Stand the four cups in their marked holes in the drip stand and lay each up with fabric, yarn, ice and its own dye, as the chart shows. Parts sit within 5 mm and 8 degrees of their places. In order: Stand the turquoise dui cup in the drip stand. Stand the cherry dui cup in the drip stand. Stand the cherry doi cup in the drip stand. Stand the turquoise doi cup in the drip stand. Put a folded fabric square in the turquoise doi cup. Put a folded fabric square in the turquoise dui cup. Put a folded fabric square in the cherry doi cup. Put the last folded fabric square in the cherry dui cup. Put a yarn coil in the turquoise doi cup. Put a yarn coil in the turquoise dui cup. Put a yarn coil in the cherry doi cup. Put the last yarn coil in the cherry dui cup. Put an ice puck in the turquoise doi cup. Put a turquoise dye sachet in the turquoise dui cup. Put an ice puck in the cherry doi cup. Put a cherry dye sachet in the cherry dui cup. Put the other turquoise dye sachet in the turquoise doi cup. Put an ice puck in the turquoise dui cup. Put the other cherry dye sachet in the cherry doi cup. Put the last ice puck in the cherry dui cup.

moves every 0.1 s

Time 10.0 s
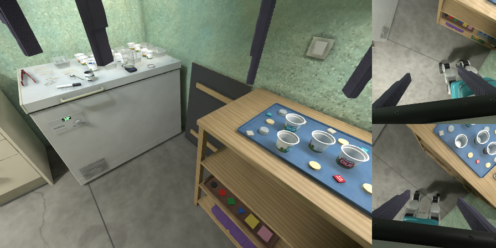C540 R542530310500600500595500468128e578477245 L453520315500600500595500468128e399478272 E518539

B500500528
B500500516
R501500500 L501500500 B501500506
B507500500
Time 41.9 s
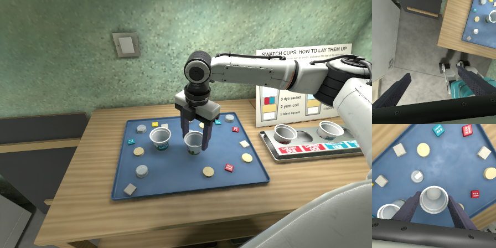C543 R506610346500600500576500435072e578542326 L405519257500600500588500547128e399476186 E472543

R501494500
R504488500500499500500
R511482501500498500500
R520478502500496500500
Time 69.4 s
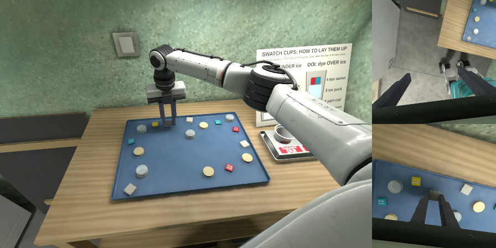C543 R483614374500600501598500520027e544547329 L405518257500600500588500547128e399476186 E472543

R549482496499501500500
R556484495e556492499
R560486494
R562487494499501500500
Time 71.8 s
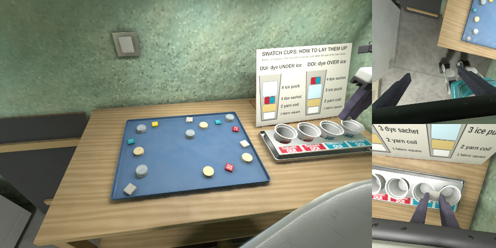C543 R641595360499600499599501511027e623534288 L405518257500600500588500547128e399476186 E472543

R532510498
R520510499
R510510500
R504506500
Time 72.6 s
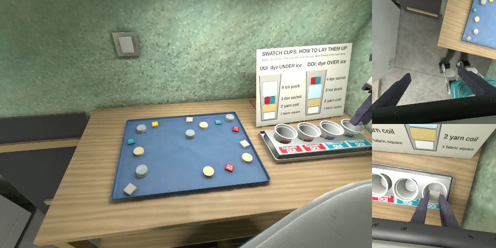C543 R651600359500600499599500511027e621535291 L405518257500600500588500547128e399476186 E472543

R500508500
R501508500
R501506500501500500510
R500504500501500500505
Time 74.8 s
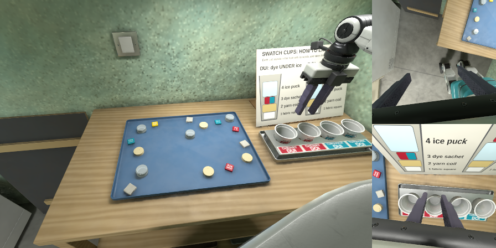C543 R601595368501600500600499503037e619536295 L405518257500600500588500547128e399476186 E472543

R437506511499503501500
R437506511500504501500
R437507511500504500500e475507527
R437507511500503500500
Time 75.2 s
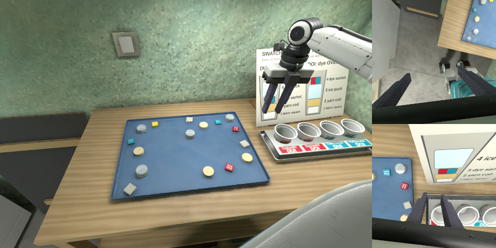C543 R574598373501600499600499497037e608541308 L405518257500600500588500547128e399476186 E472543

R436507511501503501500
R437508510501503501500
R437508511500503500500
R437508511500503500500
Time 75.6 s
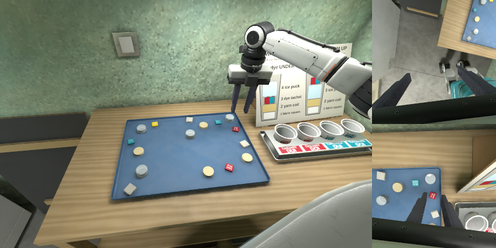C543 R546601378501600500600499493037e592545320 L405518257500600500588500547128e399476186 E472543

R437509511501503501500
R438509511501503501500e452501518
R442509510501503500500
R447508509
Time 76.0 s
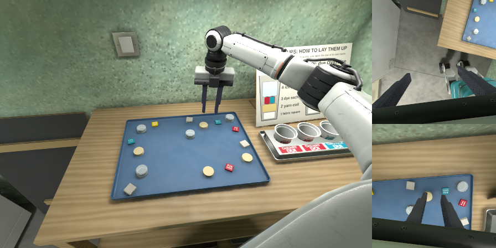C543 R519605382500600500599500488037e570546328 L405518257500600500588500547128e399476186 E472543

R456508507501501500500
R466507506500501501500
R477507505
R485506503
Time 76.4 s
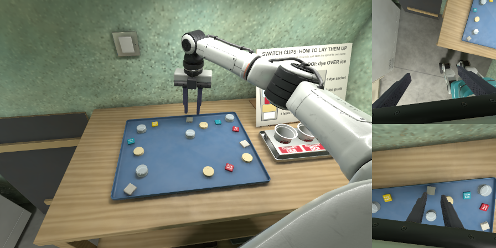C543 R505608385500600499599500486037e554546330 L405518257500600500588500547128e399476186 E472543

R493503501501500500500
hold
hold
hold
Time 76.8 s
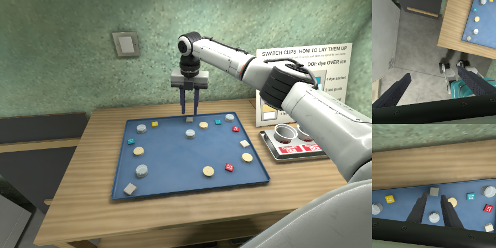C543 R502609385500600500599500486037e552547330 L405518257500600500588500547128e399476186 E472543

R500505501
R500512501
R500519500500499500500
R501522500
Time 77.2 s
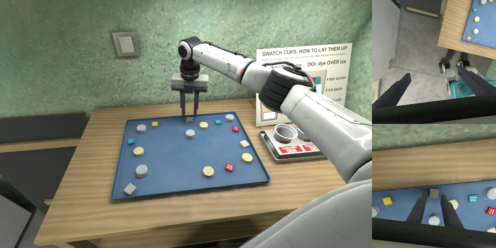C543 R502614385500600500599500487037e552549330 L405518257500600500588500547128e399476186 E472543

R501518500
R500512500
R499506500
hold
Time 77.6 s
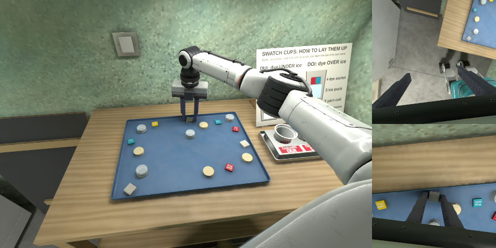C543 R502620385500600500599500487037e552552329 L405518257500600500588500547128e399476186 E472543

hold
R500500500500500500486
hold
hold
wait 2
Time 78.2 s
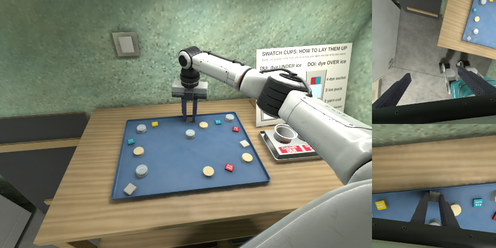C543 R502620385500600500599500487027e552552329 L405518257500600500588500547128e399476186 E472543

hold
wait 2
R500494500
R501486500
R504476500
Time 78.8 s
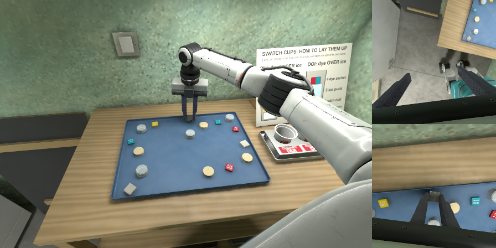C543 R502616385500600500599500487027e552550329 L405518257500600500588500547128e399476186 E472543

R509469499
R523467495500499500500e528485501
R539469491500498500500
R553477488499497500500
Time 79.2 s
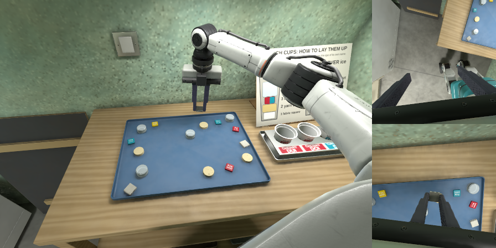C543 R515602383500600501599500489027e564545329 L405518257500600500588500547128e399476186 E472543

R560485487499497500500
R563492487498497500500
R563494487499496500500
R563496486499496499500
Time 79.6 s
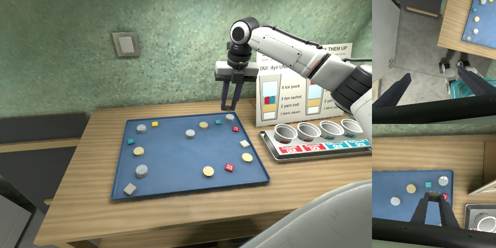C543 R538598378499600501600501494027e588544322 L405518257500600500588500547128e399476186 E472543

R564497486499497499500
R563498486499497500500
R563499486499496500500
R563499486499496500500
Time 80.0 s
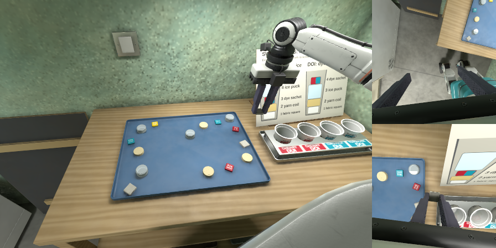C543 R569597371500600500600500500027e607542309 L405518257500600500588500547128e399476186 E472543

R562499487500496500500
R562500487500496499500
R563500487500497499500
R563501487499497500500
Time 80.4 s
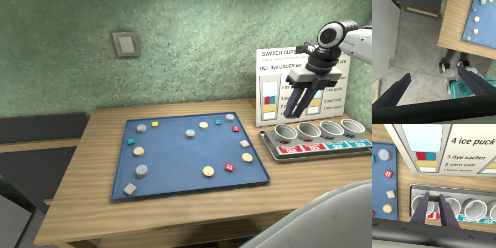C543 R597597365500600500600500506027e619537295 L405518257500600500588500547128e399476186 E472543

R562501487500497500500
R558502487500497499500
R553502489500498499500e509495483
R543503491e506500488
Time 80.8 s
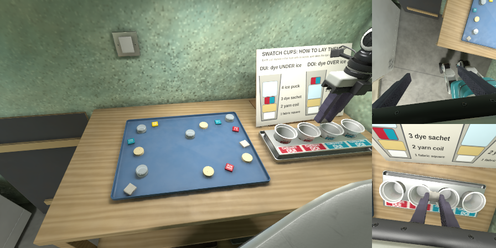C543 R621598360499600500600501509027e624533285 L405518257500600500588500547128e399476186 E472543

R534504493500499499500e503498492
R522506495500499499500e502497496
R512506497e501498498
R505504500e501502499
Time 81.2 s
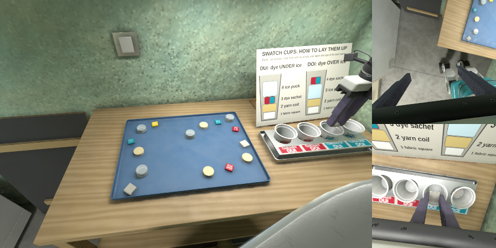C543 R629600358500600500599500510027e625532283 L405518257500600500588500547128e399476186 E472543

Re500502499
hold
hold
R500503499
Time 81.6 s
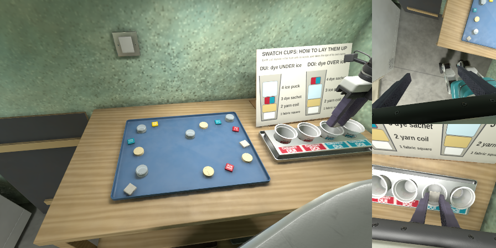C543 R630601358500600500599500510027e625533283 L405518257500600500588500547128e399476186 E472543

R500507499
R500508499
R500506499500500500510
R500503499500500500505
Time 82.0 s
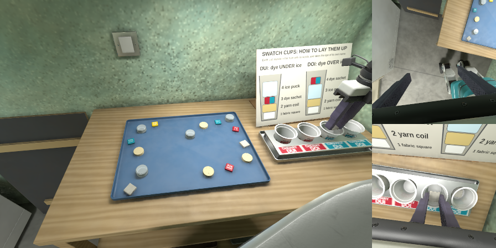C543 R630603357500600500599500510027e625532283 L405518257500600500588500547128e399476186 E472543

hold
hold
hold
hold
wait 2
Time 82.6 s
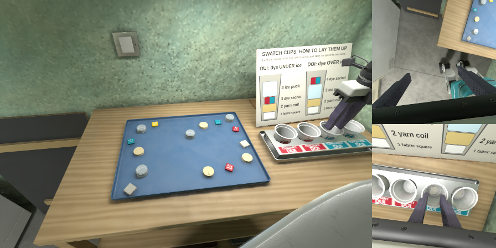C543 R630604357500600500599500510032e625532282 L405518257500600500588500547128e399476186 E472543

R500494500
R498487500
R490481497
R479478494500501500504
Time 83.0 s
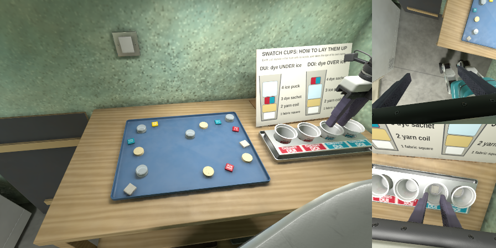C543 R628599357500600500599500510032e625532282 L405518257500600500588500547128e399476186 E472543

R464482491500503500500
R451490487500505500500
R443496484499506500500
R439499483499506501500
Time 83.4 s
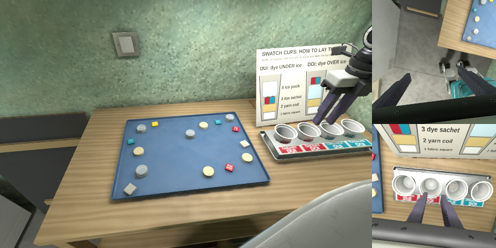C543 R608593352501600500600499504036e626531279 L405518257500600500588500547128e399476186 E472543

R438502483499506501500
R437503483500507501500
R437504483500507501500
R437505483499508501500
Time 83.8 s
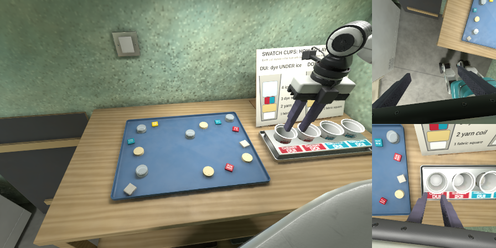C543 R582594344501600501600499494036e625532283 L405518257500600500588500547128e399476186 E472543

R437506483499508502500
R437506483499508502500
R438505483499508501500
R438505483500508501500
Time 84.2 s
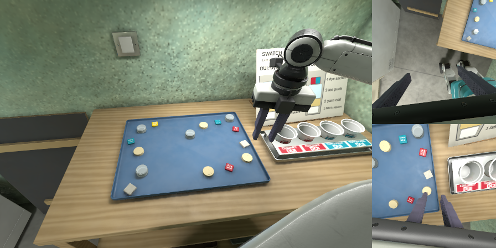C543 R554596337501600500598499482036e617538297 L405518257500600500588500547128e399476186 E472543

R438506483500508501500e467515539
R439506484500509501500e461513539
R439506484500509500500e453513539
R439507483500508500500e448514536
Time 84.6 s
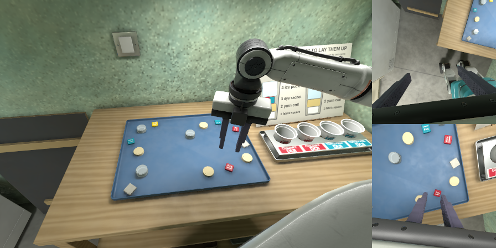C543 R528599330501600500595499469036e600544315 L405518257500600500588500547128e399476186 E472543

R439507483500508501500e444512531
R439507483500508501500
R438506484500508501500
R439507483500507501500
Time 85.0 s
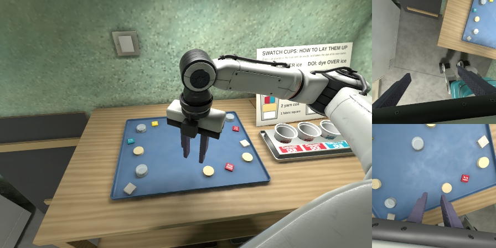C543 R501601323501600500591499458036e573549327 L405518257500600500588500547128e399476186 E472543

R439508483500507501500
R440508483500506501500
R443508485500505502500
R448508487500505502500
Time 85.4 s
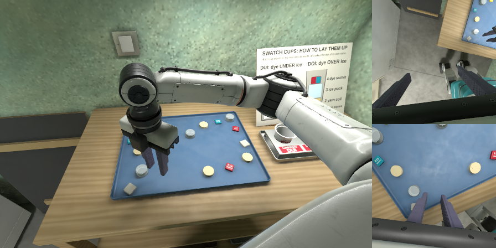C543 R475605316501600500586499450036e547552329 L405518257500600500588500547128e400476186 E472543

R457508489500504501500
R467507491501503501500e469499493
R477506494
R486505498
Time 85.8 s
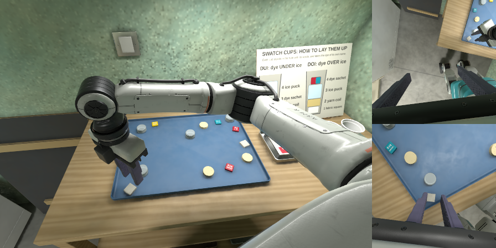C543 R460608311501600500584500446036e532553326 L405518257500600500588500547128e399476186 E472543

R494504499
hold
hold
hold
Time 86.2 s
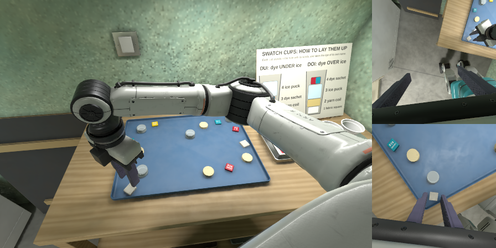C543 R458609311500600500584500446036e531553325 L405518257500600500588500547128e399476186 E472543

R500505501500498500500
R500511500500497500500
R500518500500497500500
R500521500500498500500
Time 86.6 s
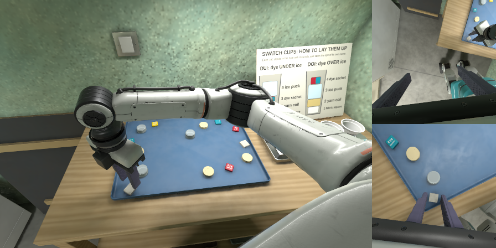C543 R458614311500600500586500449036e531555325 L405518257500600500588500547128e399476186 E472543

R500518500
R500512500
R500506500
hold
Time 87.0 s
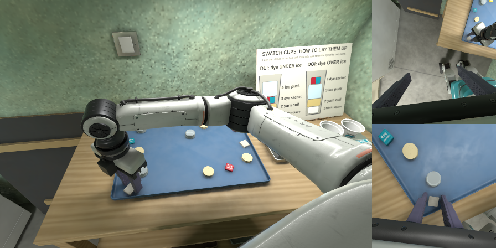C543 R458619311500600500586500449036e531558324 L405518257500600500588500547128e399476186 E472543

hold
R500499500500499500487
hold
hold
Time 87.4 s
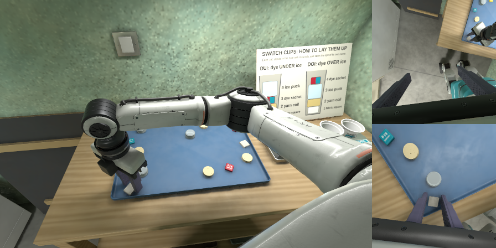C543 R458619311500600500587500450036e532558324 L405518257500600500588500547128e399476186 E472543

hold
hold
hold
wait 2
R500494500
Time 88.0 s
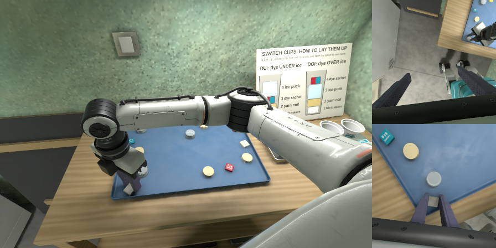C543 R458619311500600500587500450027e532558324 L405518257500600500588500547128e399476186 E472543

R500486500
R500476500
R503468501500499500500
R518466506500497500500e515480509
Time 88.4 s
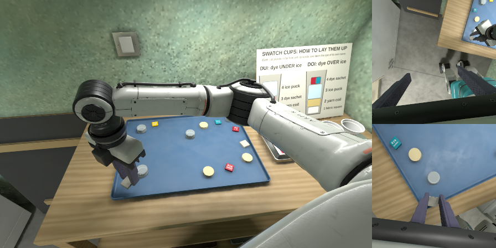C543 R459607312500600501587501451027e531554325 L405518257500600500588500547128e399476186 E472543

R535470512499496500500e533474513
R549480516499495500500e548480512
R558489518499494499500e559488508
R562493520499493499500
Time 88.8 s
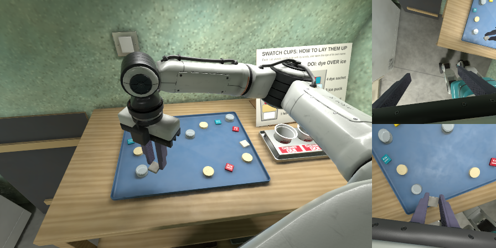C543 R481599319499600500591501459027e551546330 L405518257500600500588500547128e399476186 E472543

R562494520499492499500
R563495520500492499500
R563496520500492498500
R563496521500492498500
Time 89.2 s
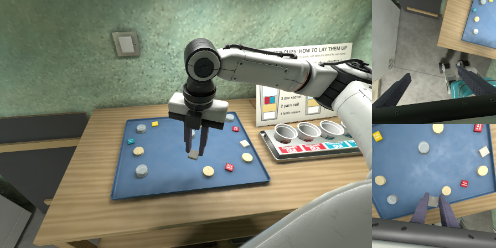C543 R508597327499600500595501470027e579544326 L405518257500600500588500547128e399476186 E472543

R562496521499492499500
R562496520500492499500
R562496520500492499500
R562496520500492499500
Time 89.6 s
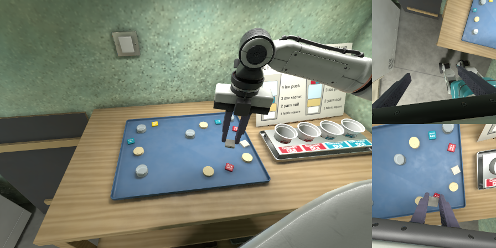C543 R535595336499600500598501482027e603541313 L405518257500600500588500547128e399476186 E472543

R562497520500492499500
R561498520500491499500
R561498521500492499500
R562498520500492499500
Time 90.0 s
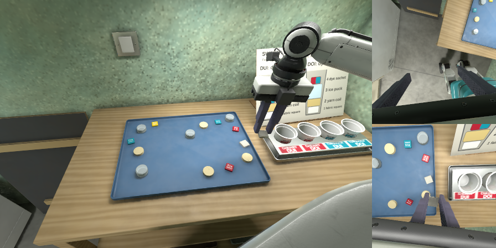C543 R562594345500600499600500494027e617537298 L405518257500600500588500547128e399476186 E472543

R562499520501492499500
R561501521501493499500
R561502520500493499500
R557503519500494499500
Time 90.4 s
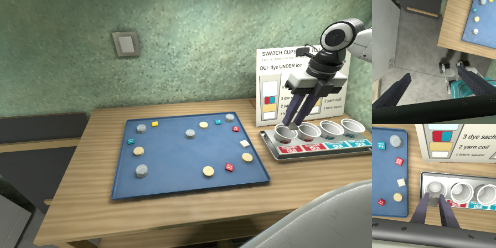C543 R589594353500600499600501505027e623534288 L405518257500600500588500547128e399476186 E472543

R552505518501495499500
R543508515501496499500
R533510511501497499500
R520511507
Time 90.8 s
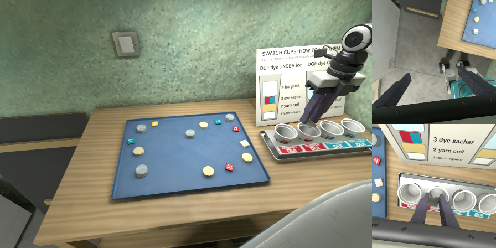C543 R606598359500600500599500510027e624533286 L405518257500600500588500547128e399476186 E472543

R511509504
R504506502
hold
hold
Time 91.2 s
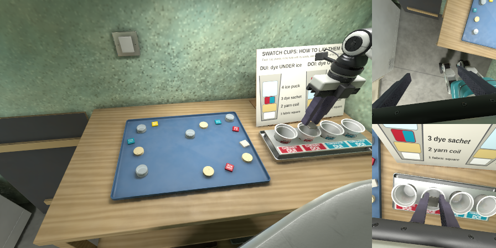C543 R608600360500600500599500510027e624533286 L405518257500600500588500547128e399476186 E472543

hold
R500504499
R499507499
R500508499
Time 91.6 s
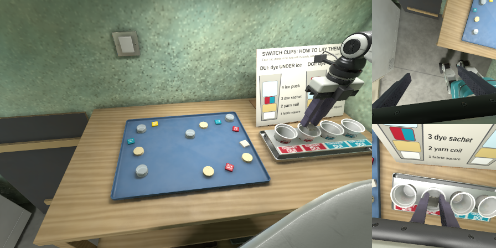C543 R608602359500600500599500510027e624533286 L405518257500600500588500547128e399476186 E472543

R500506500500500500510
R500504500500500500505
hold
hold
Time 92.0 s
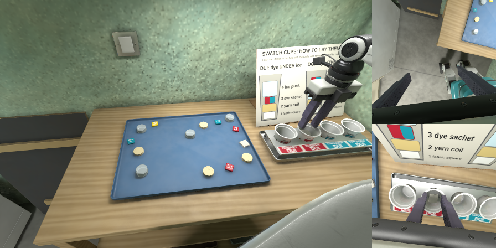C543 R608603359500600500599500510032e624533286 L405518257500600500588500547128e399476186 E472543

hold
hold
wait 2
R499494500
R497488499
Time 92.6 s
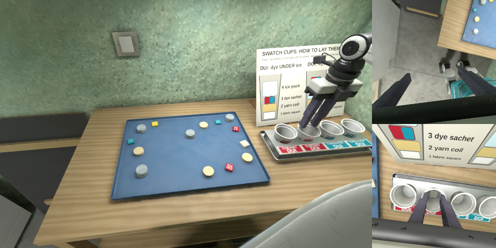C543 R607602359500600500599500510032e624533286 L405518257500600500588500547128e399476186 E472543

R490481499500502500500
R480477498500507500506
R467481496500516500500
R458488494499524500500
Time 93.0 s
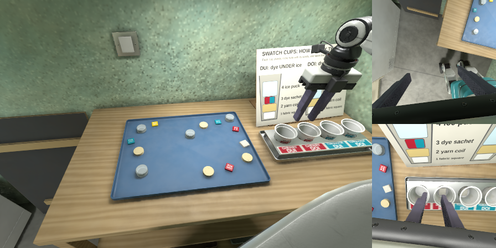C543 R597593358501600500600499493038e623533287 L405518257500600500588500547128e399476186 E472543

R455496493499527501500
R457501494500529501500
R460505494500529500500
R461508495500529500500
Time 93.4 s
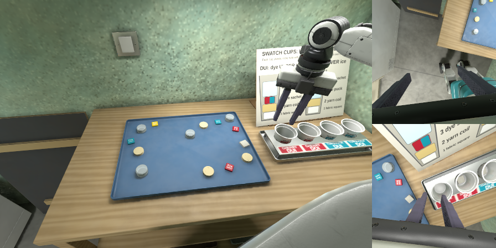C543 R578594355501600500588499452038e620535293 L405518257500600500588500547128e399476186 E472543

R461511495500529501500
R461513495500529501500
R461515494500529501500e488505517
R462518494500527501500e488505517
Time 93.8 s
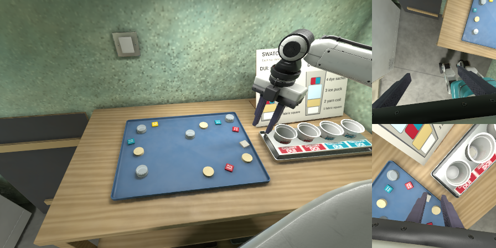C543 R561601353500600500560500420038e615539300 L405519257500600500588500547128e399476186 E472543

R467519496500522500500e488506515
R474519497500516500500
R483516498500509501500
R492512498
